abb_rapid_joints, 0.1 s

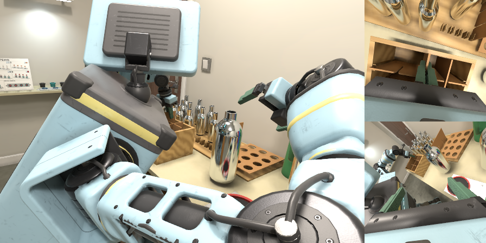R joints 149 58 -88 107 -27 62 -10, 437 -123 392, -6 88 -48, 84 -21 -50, 110. L joints 83 124 -52 128 97 -66 42, 319 548 170, 28 14 -95, 48 -88 1, 3. Torso joints 336. Base. Camera 127 -632 542, 20 93 -32, 98 -19 8
T_ROB_R: MoveAbsJ [149.1,57.9,-88.1,107.1,-27.4,61.8,-9.7], vmax, fine, tool0;
T_ROB_R: g_MoveTo 110.0;
T_ROB_L: MoveAbsJ [83.2,124.4,-52.1,128.2,97.2,-66.3,41.8], vmax, fine, tool0;
T_ROB_L: g_MoveTo 3.4;
Set_torso [335.8];
Set_base [0.0,0.0,0.0];

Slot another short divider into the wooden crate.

T_ROB_R: MoveAbsJ [149.3,57.8,-88.0,107.0,-27.3,61.9,-9.5], vmax, fine, tool0;
T_ROB_L: MoveAbsJ [82.9,123.4,-58.0,130.0,91.3,-61.5,44.6], vmax, fine, tool0;
T_ROB_L: g_MoveTo 0.0;
Set_torso [334.1];
Set_base [0.0,-0.1,0.0];
